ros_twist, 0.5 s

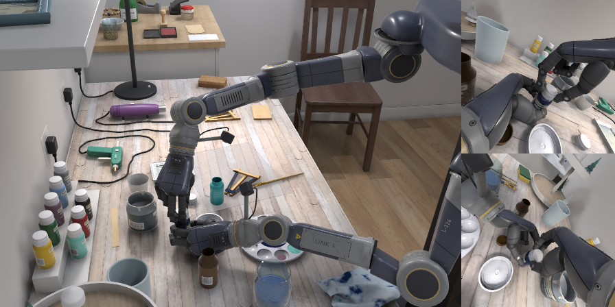R 658 -5 80, 0 0 -100, 38 93 0, 23, tips 14 27 124, 24 65 125, 6 66 125, -10 43 56, -22 42 51. L 657 -1 35, 46 -79 -41, -87 -49 -3, 29, tips 15 -25 124, 23 -69 125, 6 -69 125, -11 -43 56, -22 -42 51. Camera 693 847 768, -14 -84 -53, -99 16 2

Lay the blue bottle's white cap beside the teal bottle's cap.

right_twist: {linear: {x: 0.000, y: 0.001, z: 0.048}, angular: {x: 0.01, y: 0.01, z: 0.00}}
right_gripper: {position: 0.009}
right_thumb: {thumb_x: 0.001, thumb_y: -0.005, thumb_z: 0.002}
right_index: {index_x: 0.000, index_y: 0.004, index_z: 0.002}
right_middle: {middle_x: 0.002, middle_y: 0.004, middle_z: 0.002}
right_ring: {ring_x: 0.000, ring_y: 0.000, ring_z: 0.000}
right_little: {little_x: 0.000, little_y: 0.000, little_z: 0.000}
left_twist: {linear: {x: 0.000, y: 0.000, z: 0.000}, angular: {x: 0.00, y: 0.00, z: 0.00}}
left_gripper: {position: 0.014}
left_thumb: {thumb_x: 0.000, thumb_y: 0.000, thumb_z: 0.000}
left_index: {index_x: 0.000, index_y: 0.000, index_z: 0.000}
left_middle: {middle_x: 0.000, middle_y: 0.000, middle_z: 0.000}
left_ring: {ring_x: 0.000, ring_y: 0.000, ring_z: 0.000}
left_little: {little_x: 0.000, little_y: 0.000, little_z: 0.000}
